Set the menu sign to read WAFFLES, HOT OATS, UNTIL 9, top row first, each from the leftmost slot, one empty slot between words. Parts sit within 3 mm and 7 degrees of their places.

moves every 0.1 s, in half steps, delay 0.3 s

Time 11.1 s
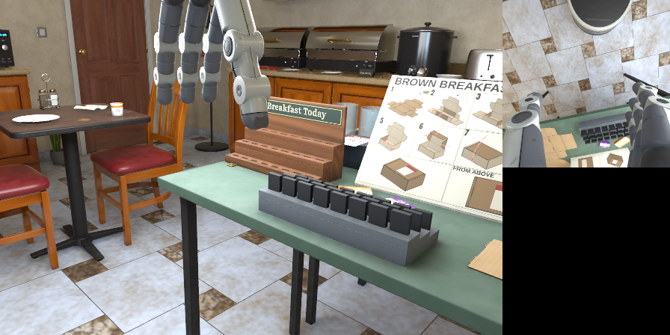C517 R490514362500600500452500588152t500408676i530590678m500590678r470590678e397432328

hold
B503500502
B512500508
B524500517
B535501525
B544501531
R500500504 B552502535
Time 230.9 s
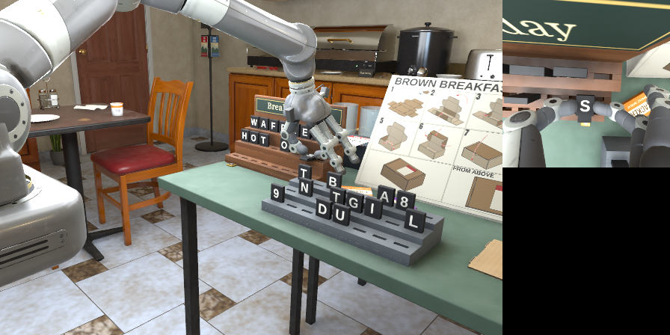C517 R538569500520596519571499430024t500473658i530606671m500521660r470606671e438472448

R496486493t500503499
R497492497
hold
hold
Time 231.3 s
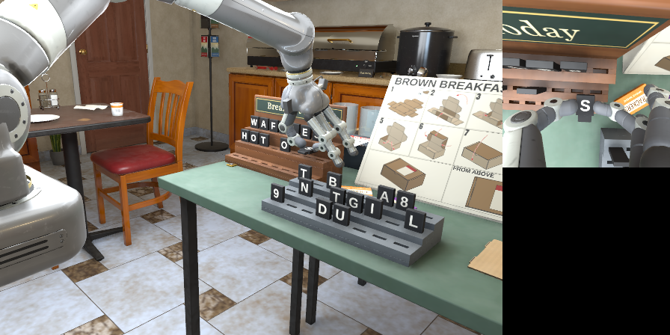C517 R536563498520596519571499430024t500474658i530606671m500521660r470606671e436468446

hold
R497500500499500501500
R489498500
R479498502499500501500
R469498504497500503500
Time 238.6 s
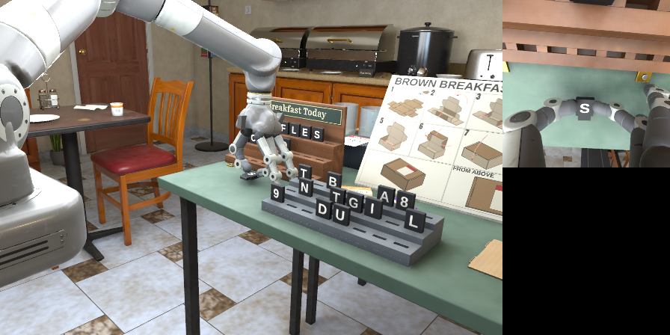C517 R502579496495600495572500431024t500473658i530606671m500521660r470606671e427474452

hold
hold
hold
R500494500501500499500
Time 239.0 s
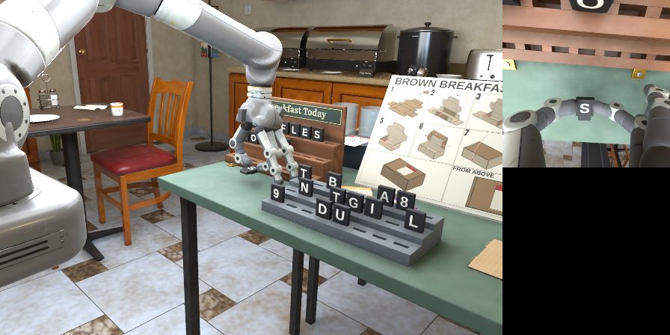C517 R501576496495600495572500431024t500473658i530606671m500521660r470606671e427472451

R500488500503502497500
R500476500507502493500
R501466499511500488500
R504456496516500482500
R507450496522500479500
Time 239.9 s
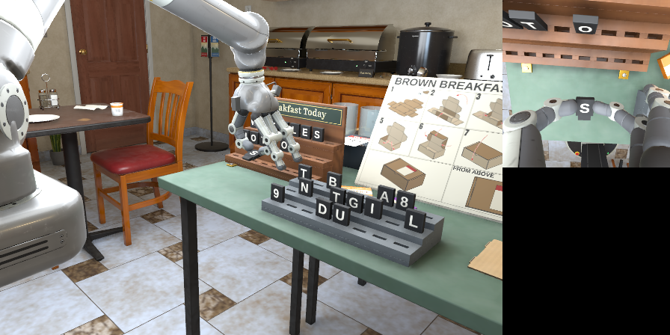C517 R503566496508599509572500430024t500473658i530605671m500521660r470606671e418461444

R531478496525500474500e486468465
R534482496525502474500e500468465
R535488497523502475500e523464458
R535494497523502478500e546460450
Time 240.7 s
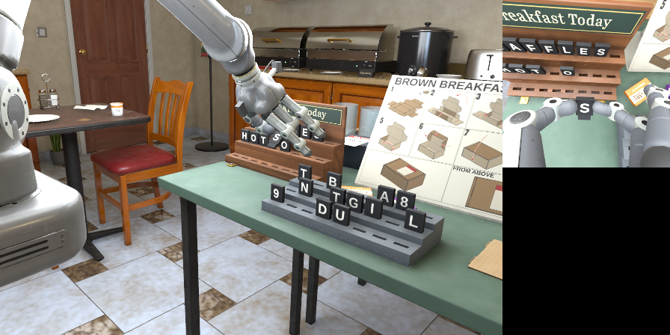C517 R517555495544579543571500429024t500473658i530605671m500521660r470606671e416443426

R508502497507500496500e510498495
R507502501508500494500e500504506
R515500498508502491500e489510517
R527502498514502485500e464532551
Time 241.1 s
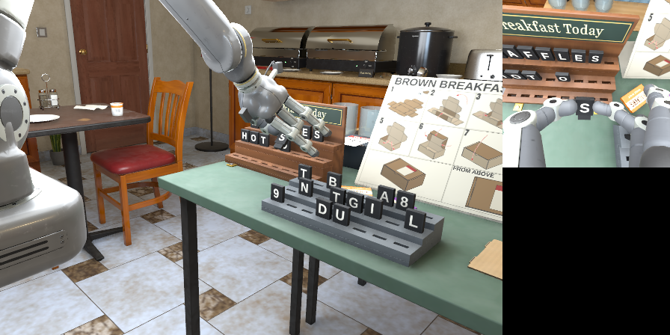C517 R520555495548573548571499429024t500473658i530605671m500521660r470606671e423440420

R537504499519502480500e445558583
R545500504523502475500
R550500502526502472500
R558504502526502472500
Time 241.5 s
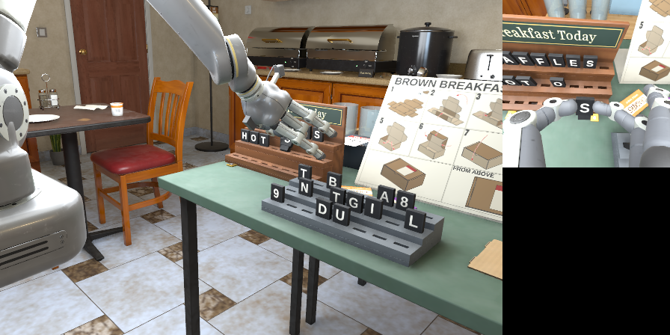C517 R524555495555565553570500428024t500473658i530605671m500521660r470606671e421443425

R562508506526502475500
R553514511519500482500e509594563
R536518514510500490500e509568541
R517514511e506536520
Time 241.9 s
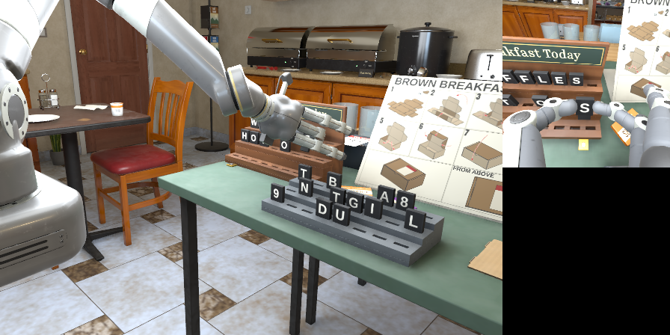C517 R535555496565546561569499428024t500473658i530605671m500521660r470606671e414461445

R506506505e503516508
R503502503
hold
hold
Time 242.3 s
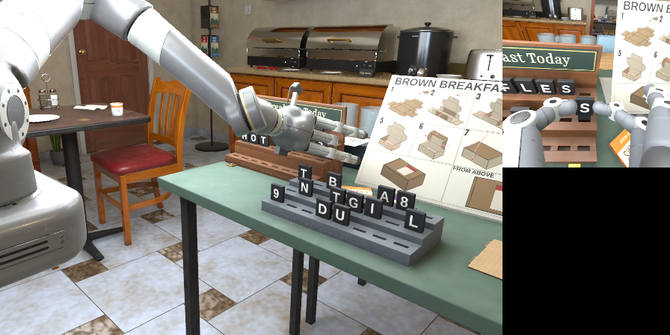C517 R543558498568535564569500427024t500473658i530605671m500521660r470606671e416475454

Rm500495497
hold
hold
R501508501
R503516500499502499500
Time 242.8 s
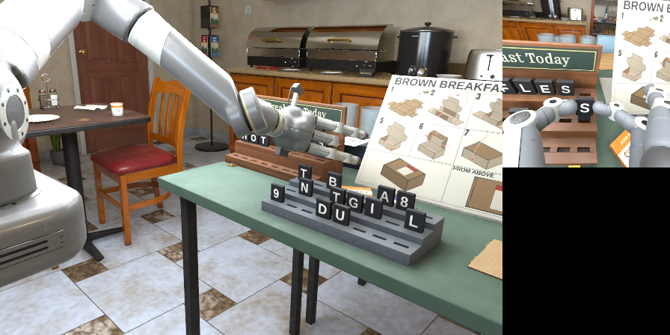C517 R544558498568535564568500427024t500473658i530605671m500521660r470606671e416476454

R503516500
R501512501
hold
R500502500
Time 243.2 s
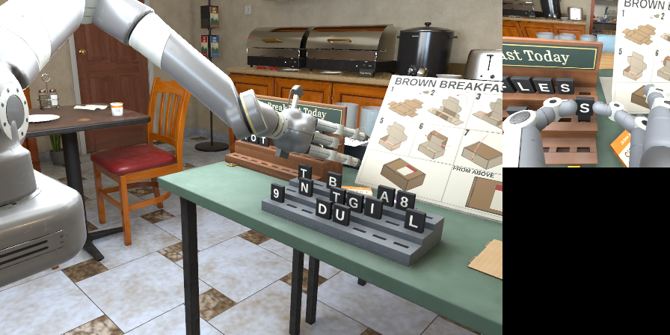C517 R544560498569535564568499427024t500473658i530605671m500521660r470606671e416478455

R499502499
R499506499
R500506500
R499506499
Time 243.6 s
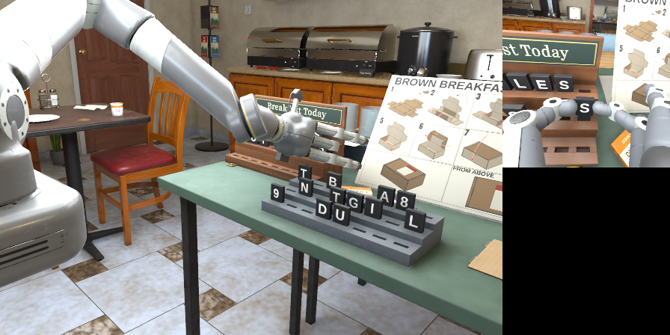C517 R544562499569535563568499427024t500473658i530605671m500521660r470606671e416480456

R497506497501500499500
R496504496503500497500
R497504497
R497504497501500499500
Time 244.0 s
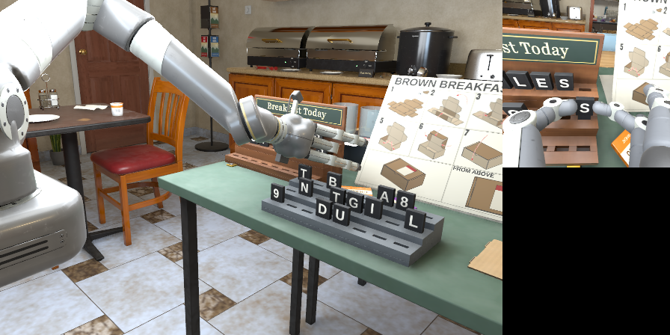C517 R544563499569535563568499427024t500473658i530605671m500521660r470606671e416481456

hold
hold
hold
R500502500t500501500m500498499
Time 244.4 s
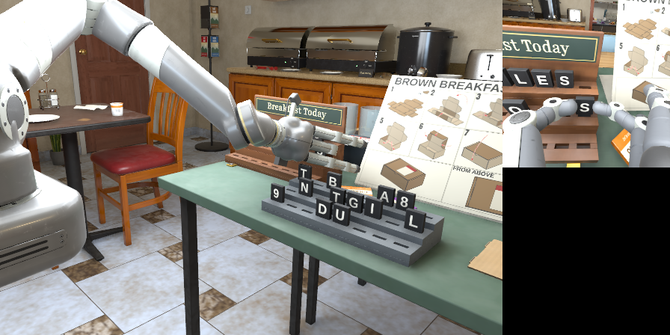C517 R543564498570533564568499427024t500473658i530605671m500521660r470606671e415483457

Rt500501500m500499500
R500504500t500498500m500502500
Rt500497500m500503500
Rt500495500m500505500
Rt500491500i500507496m500511500r500507496
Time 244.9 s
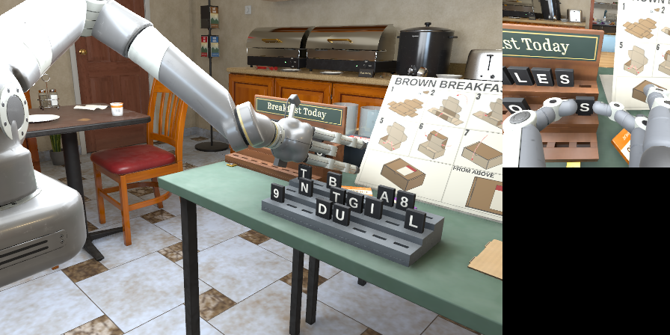C517 R543564498570532564568499427024t500473658i530605671m500521660r470606671e415483458

R499496499i500513492m500510500r500513491
R496490496t500495500i500514490m500508500r500514490
R494480492i500511491r500512491
R494470489r500508494
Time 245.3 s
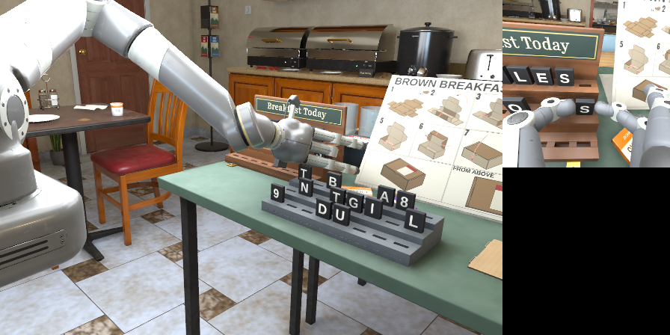C517 R543564498570533564568499427033t500469658i530606670m500526660r470607670e415483458

R496462480497506506500i500503498
R498460470492514512500r500502498
R503464462489518517500i500504497
R507470457488520519500i500506495e500426450
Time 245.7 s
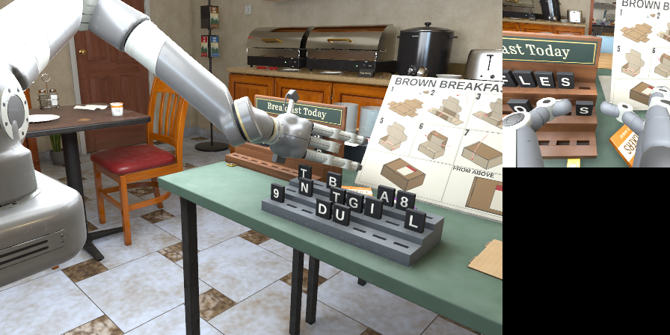C517 R542560496570532564568499427046t500464658i530617664m500533660r470623659e414480456

R513478457488522522500r500503497e501440455
R511484461489522523500e510444454
R513486463491522522500e524442448
R514490461494524521500e544434435
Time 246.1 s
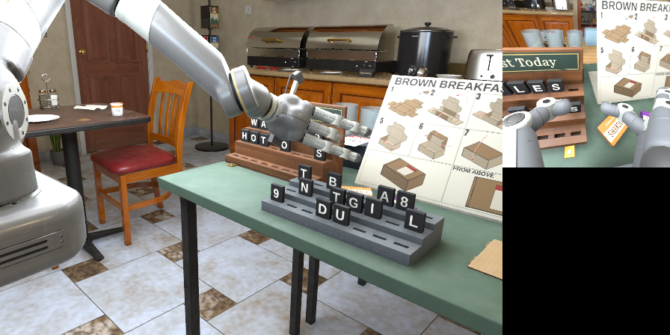C517 R543553488573544552558501419046t500464658i530621660m500534660r470622659e413463446

R513492466494524521500e562432421
R512492467495522523500e573436412
R512492473498518520500
R510492477499514516500
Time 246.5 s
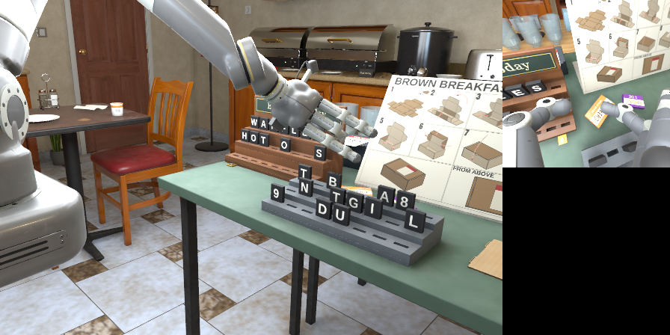C517 R545550479572559536542504410046t500464658i530624657m500534660r470622659e418451435

R508494480499514516500
R509494478501516517500
R512494473501518520500
R512496473502520521500
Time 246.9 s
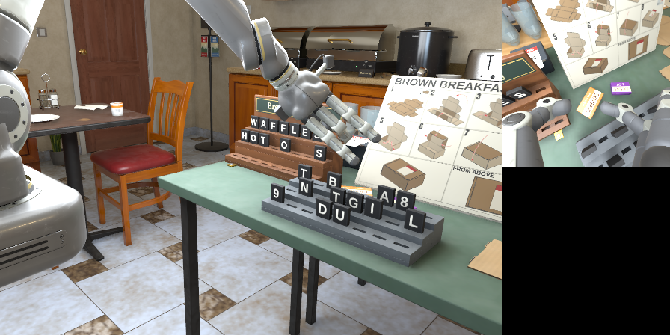C517 R548549472567570525528507404046t500464658i530625657m500534660r470623659e432440419

R512494470504520523500e546496453
R513496468505522524500e548500454
R514496467506524522500e542502460
R513498468508522521500e540504463
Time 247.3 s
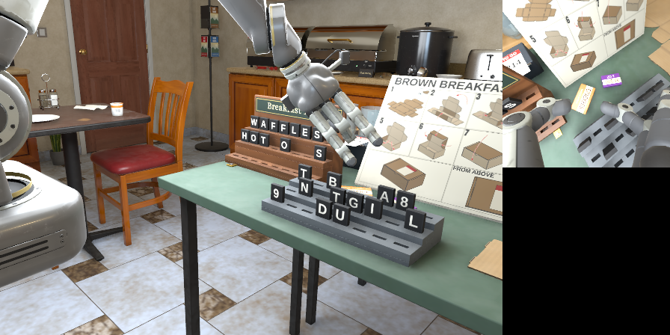C517 R550548466560578516512511401046t500464658i530625657m500534660r470623659e443437407

R512496470509522519500e540504460
R513496471509520519500e542506455
R514498470511520518500e546510447
R513498468511522518500e546512442
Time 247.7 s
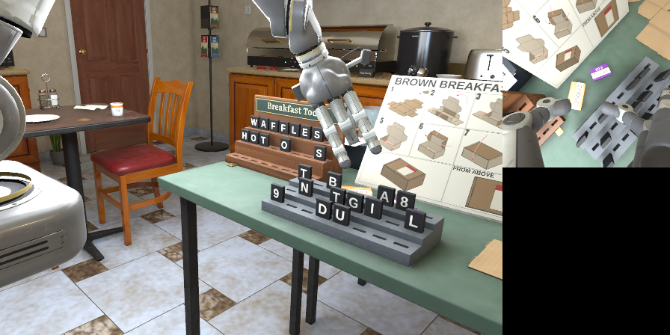C517 R553547459549587511492517402046t500464658i530625657m500534660r470623659e452437398

R516494465512522517500e545512440
R516494463513524518500e544514435
R517496458516526518500e541518429
R517496456518526516500e537520428
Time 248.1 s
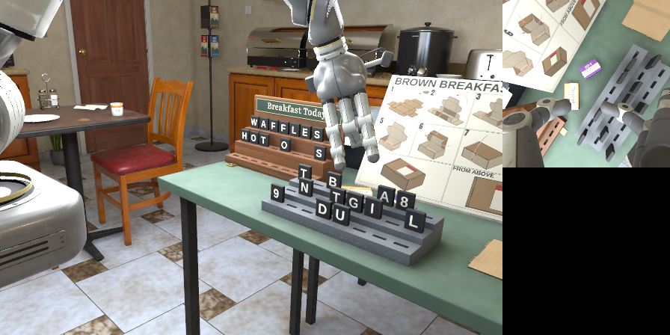C517 R555546452538592510473522406046t500464658i530625657m500534660r470623659e462439387

R520494453519526515500e533522427
R521494448519524515500e528522425
R518498451516522512500e520520434
R515500457513518509500e515518446
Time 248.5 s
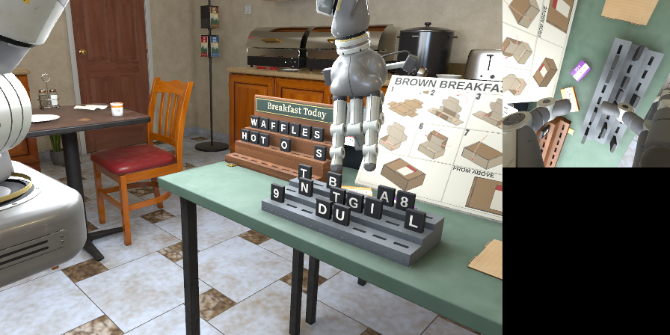C517 R558545443529595515452527417046t500464658i530625657m500534660r470623659e471443371

R509502473509510505500e510514463
R505504486503504503500e509510478
R501504496501502501500e507508490
hold
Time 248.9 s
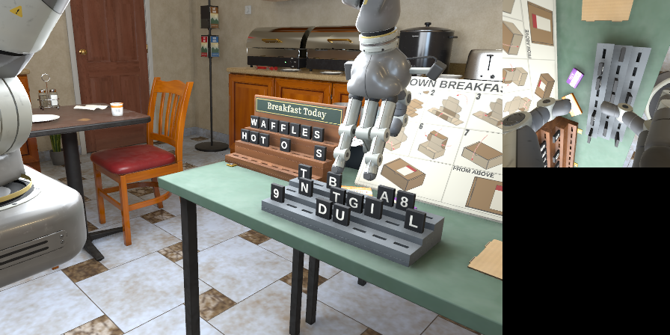C517 R562544434524595521437532429046t500464658i530625657m500534660r470623659e475447357

hold
hold
hold
Rt500497504m500504504
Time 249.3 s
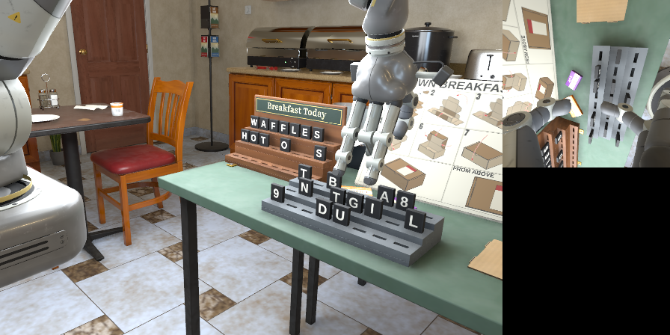C517 R563544431523595524434533432046t500464658i530625657m500534660r470623659e476448354

Rt500487513m500518514
Rt500462520m500539519
Rt500452515m500549513
Rt500458506m500534505
Rm500520499
Rt500488498
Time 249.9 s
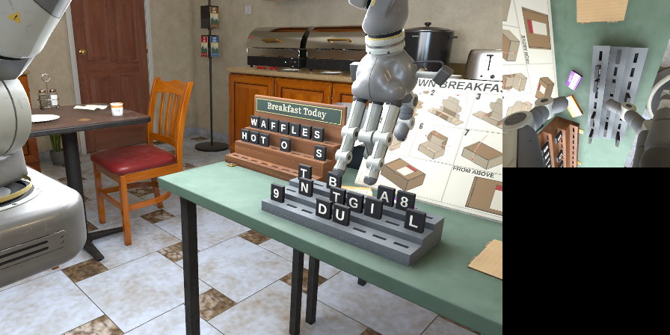C517 R563544431523595523434533432077t500451670i530625657m500552674r470623659e476448354

hold
Rt500499499m500499499
Rt500497498m500496501
Rt500514505m500484505
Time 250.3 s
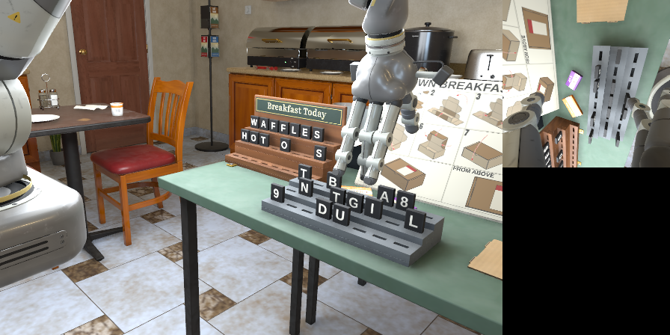C517 R563544431523595523434533432152t500410676i530625657m500589678r470623659e476448354

Rt500524508m500484504
Rt500524508m500484504
Rt500525506m500484503
Rt500520504m500484503
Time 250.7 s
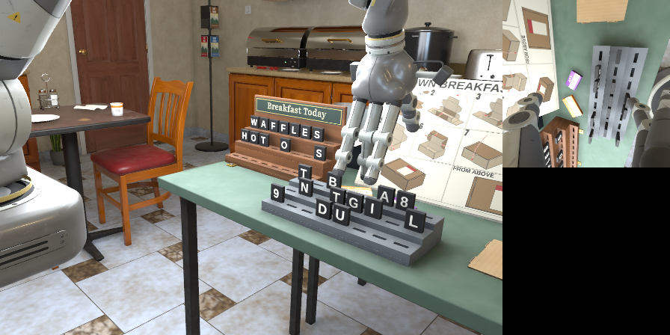C517 R563544431523595523434533432152t500409676i530625657m500585679r470623659e476448354

Rt500516502m500484502
Rt500513501m500484501
Rt500510500m500484500
Rt500509500m500484500
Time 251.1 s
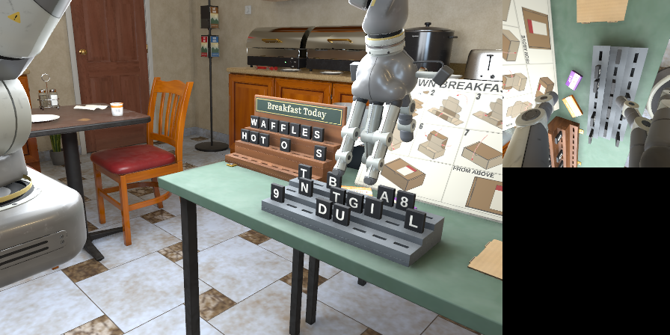C517 R563544431523595523434533432105t500437685i530625657m500564684r470623659e476448354

Rt500509499m500484499
Rt500510498m500487498
Rt500519496m500478496
R500506500t500523492m500483494r500503497
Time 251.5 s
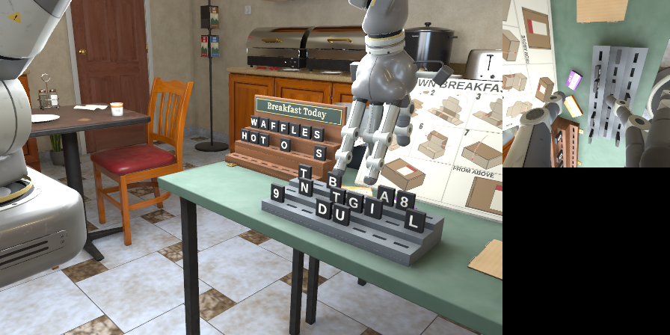C517 R563544431523595523434533432076t500448686i530625657m500548685r470623659e476448354

R500518500t500514493m500490495e511510494
R500536500t500510494e522522482
R500552500e532534475
R500550500t500502498e530536476
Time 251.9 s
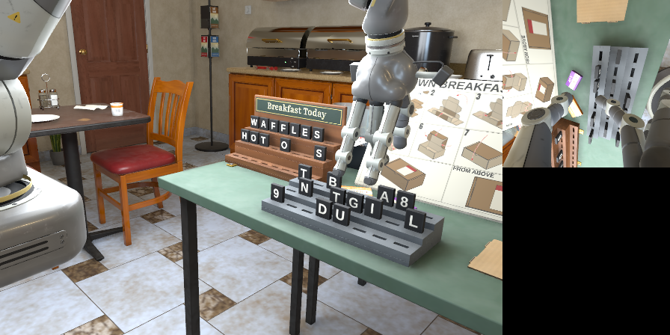C517 R563545431523595523434533432034t500466682i530625657m500524681r470623659e476448354

R499538501e525532479
R499524501e515522487
R500512500e507508496
hold
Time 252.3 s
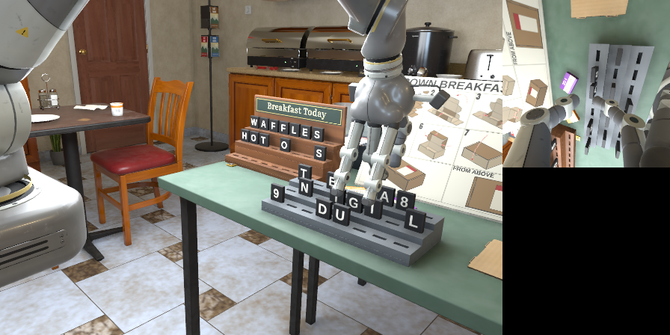C517 R563555431522595523434532432022t500476677i530625657m500522678r470622659e482455349

R500500500
hold
hold
R499514499t500502500m500498500r500502498
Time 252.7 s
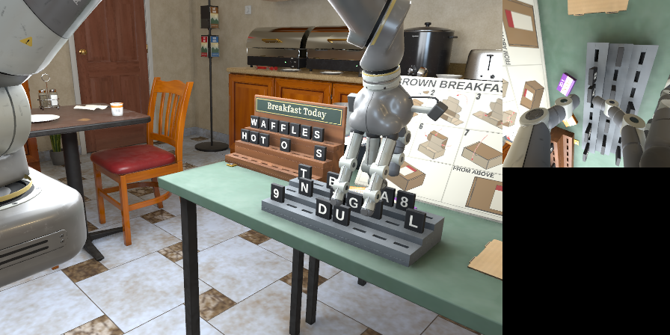C517 R563558431523595523434533432022t500476676i530625657m500522678r470622659e484458347

R500526497t500505500m500495500
R501524499m500495500
R500516500t500505500m500495500r500503497
Rt500505500m500495500
Rt500505500m500495500
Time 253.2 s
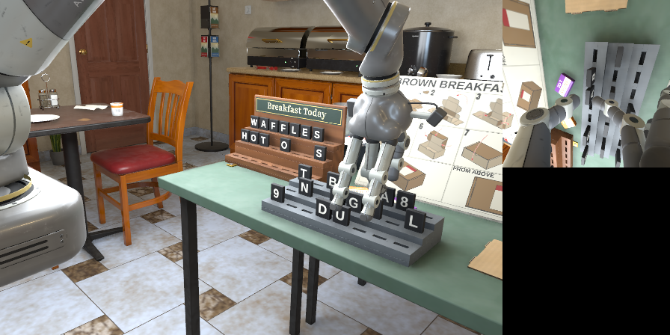C517 R563561431522595523434533432019t500477676i530625657m500520678r470622660e485459347

R500500500t500505500m500495500
Rt500501499m500498499
Rt500502499i500498502m500495498r500502499
Ri500496504r500499501
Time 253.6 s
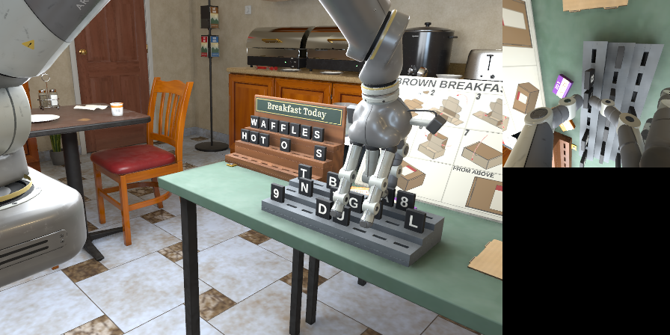C517 R563563431523595523434533432008t500483676i530625657m500515678r470621660e486459348

Rt500504499i500494505m500494498r500498502
R500492500r500496503
R500482500i500496503
R500464500i500495504r500497502
